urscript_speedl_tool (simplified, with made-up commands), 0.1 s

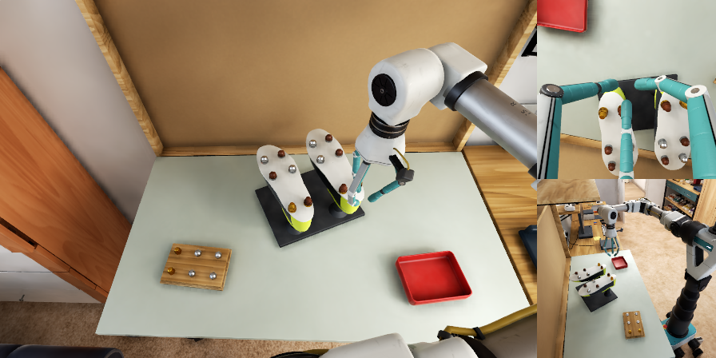R 163 581 395, -4 100 0, -96 -4 27, 25, tips 0 -19 200, 16 10 200, -17 10 200. Camera 852, -6 79 61, 100 7 0

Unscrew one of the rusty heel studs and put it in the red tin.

speedl(in_tool([-0.020, -0.007, 0.024, -0.10, 0.07, 0.27]), a=5)
rq_move(217)
set_thumb([0.000, 0.000, 0.000])
set_index([0.000, 0.000, 0.000])
set_middle([0.000, 0.000, 0.000])
